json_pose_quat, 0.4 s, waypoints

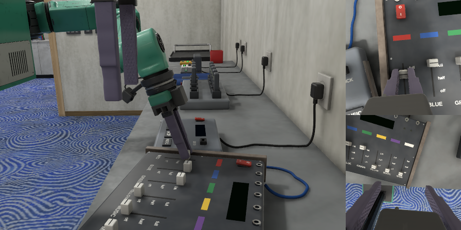R 450 -285 1139, 0 0 -100, 0 -100 0, 80. L 507 -18 940, 33 -6 -94, -18 -98 0, 15. Camera 544 -659 1206, -9 96 -28, 100 9 -3
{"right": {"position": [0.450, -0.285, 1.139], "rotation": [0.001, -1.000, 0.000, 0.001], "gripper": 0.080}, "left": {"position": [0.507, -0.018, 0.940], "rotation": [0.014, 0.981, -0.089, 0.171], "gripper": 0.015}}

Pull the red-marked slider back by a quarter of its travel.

{"right": {"position": [0.450, -0.284, 1.139], "rotation": [0.000, -1.000, 0.000, 0.001]}, "left": {"rotation": [0.015, 0.981, -0.089, 0.175], "gripper": 0.032}}
